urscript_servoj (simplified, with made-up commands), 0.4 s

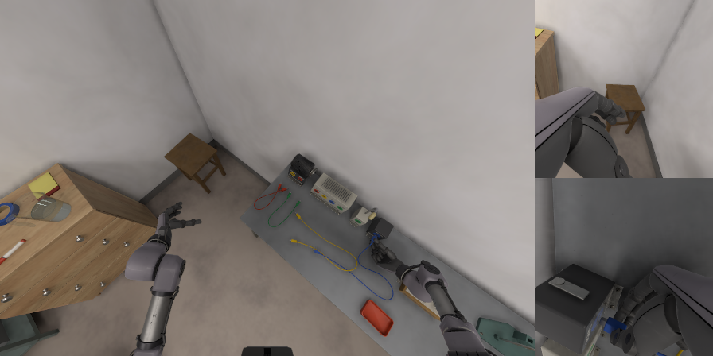R joints -18 42 57 128 -42 66, 303 -509 45, 87 49 -6, -2 -8 -100, 6, tips 15 34 124, 21 56 125, 5 55 125, -12 43 55, -28 40 50. L joints -30 15 133 0 -55 89, 381 299 272, 52 -53 -67, -56 -80 21, 96, tips 15 12 123, 26 -105 124, 5 -106 125, -16 -106 122, -40 -102 103. Torso joints 627. Base. Head 0 65. Camera 221 0 938, 42 0 -91, 0 -100 0
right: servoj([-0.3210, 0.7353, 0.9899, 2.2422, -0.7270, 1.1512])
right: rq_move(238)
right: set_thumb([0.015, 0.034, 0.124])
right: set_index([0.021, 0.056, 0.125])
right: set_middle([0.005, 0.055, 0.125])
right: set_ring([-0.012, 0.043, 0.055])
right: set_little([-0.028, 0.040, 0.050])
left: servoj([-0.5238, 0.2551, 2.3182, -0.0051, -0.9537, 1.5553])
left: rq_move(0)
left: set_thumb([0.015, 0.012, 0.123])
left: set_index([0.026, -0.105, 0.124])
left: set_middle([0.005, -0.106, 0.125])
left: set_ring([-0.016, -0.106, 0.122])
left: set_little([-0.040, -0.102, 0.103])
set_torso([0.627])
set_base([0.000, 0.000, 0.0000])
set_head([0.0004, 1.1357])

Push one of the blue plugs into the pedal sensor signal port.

right: servoj([-0.2991, 0.7320, 0.9506, 2.2649, -0.7495, 1.1139])
right: rq_move(255)
right: set_thumb([0.019, 0.069, 0.106])
right: set_index([0.019, 0.037, 0.116])
right: set_middle([0.005, 0.038, 0.115])
right: set_little([-0.027, 0.040, 0.051])
left: servoj([-0.5233, 0.2554, 2.3187, -0.0046, -0.9545, 1.5553])
set_base([0.000, 0.000, -0.0001])
set_head([-0.0009, 1.1355])
